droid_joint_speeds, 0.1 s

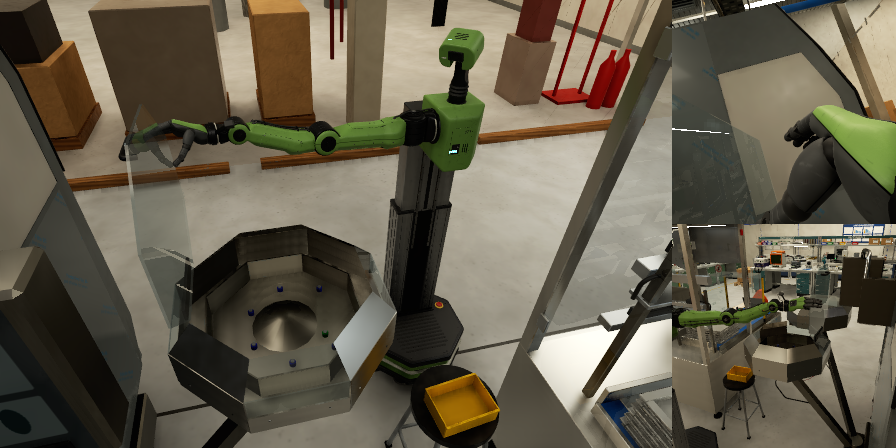R joints 90 79 22 -20 51, 265 -979 1538, 61 -71 -34, -49 -68 54, 96, tips 16 -9 123, 21 105 124, 4 107 125, -12 107 122. Torso joints 885. Camera 1379 -743 2072, -78 18 -61, 22 97 0

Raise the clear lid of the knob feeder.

[-0.25, 0.11, 0.40, -0.70, 0.14, 0.00, 0.000, 0.000, 0.000, 0.000, 0.000, 0.000, 0.000, 0.000, 0.000, 0.000, 0.000, 0.000, 0.000]
